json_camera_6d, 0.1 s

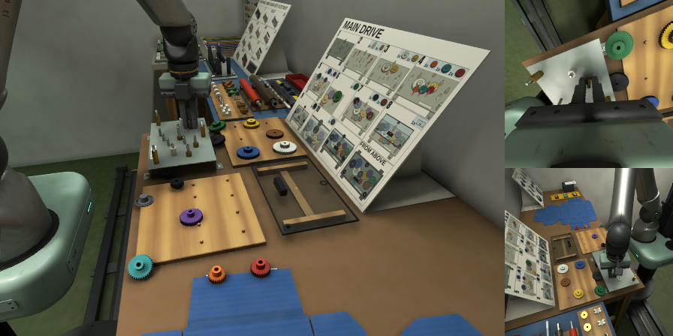R -155 -112 786, 1 85 53, 100 0 -2, 11. Base. Camera 362, -2 -85 -53
{"arm": {"position": [-0.155, -0.112, 0.786], "rotation": [0.020, -0.529, 0.849, 1.000, 0.001, -0.023], "gripper": 0.011}, "base": [0.000, 0.000, 0.000]}

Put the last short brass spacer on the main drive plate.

{"arm": {"position": [-0.155, -0.112, 0.787], "rotation": [0.019, -0.529, 0.848, 1.000, 0.001, -0.022], "gripper": 0.026}, "base": [0.000, 0.000, 0.000]}
